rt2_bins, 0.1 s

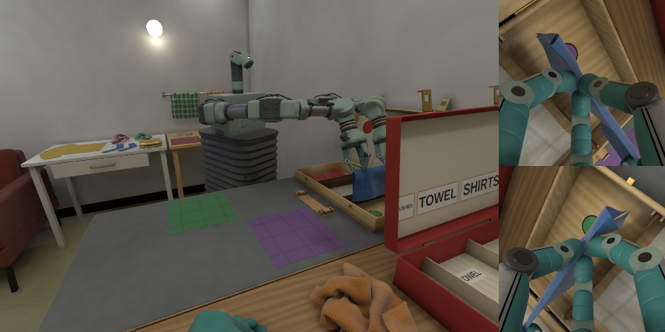R 714 -24 174, 49 -23 -84, -76 35 -54, 6, tips 0 -7 146, 10 7 147, -11 8 147. L 781 123 175, 50 -23 -84, 76 -35 55, 5, tips 0 6 145, 10 -7 147, -11 -7 147. Base. Camera 980 -870 484, -67 66 -34, 71 70 -3

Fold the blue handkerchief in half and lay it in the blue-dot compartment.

0 127 129 124 128 129 128 255 128 128 128 128 128 128 128 128 128 127 129 124 129 130 128 253 128 128 128 128 128 128 128 128 128 128 128 128
